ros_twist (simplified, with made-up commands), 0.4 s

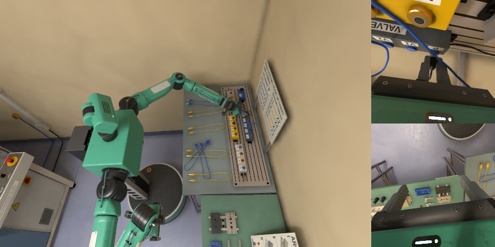R 296 -388 372, 0 1 -100, 0 100 1, 110. L 843 385 80, 77 -2 -63, 3 100 -1, 14. Base. Camera 527 -484 1298, -10 55 -83, 99 0 -12

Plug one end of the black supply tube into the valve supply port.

right_twist: {linear: {x: 0.002, y: 0.001, z: 0.000}, angular: {x: 0.00, y: 0.00, z: 0.00}}
right_gripper: {position: 0.110}
left_twist: {linear: {x: 0.003, y: 0.003, z: 0.019}, angular: {x: 0.00, y: 0.01, z: 0.00}}
left_gripper: {position: 0.000}
cmd_vel: {linear: {x: 0.000, y: 0.000}, angular: {z: 0.000}}
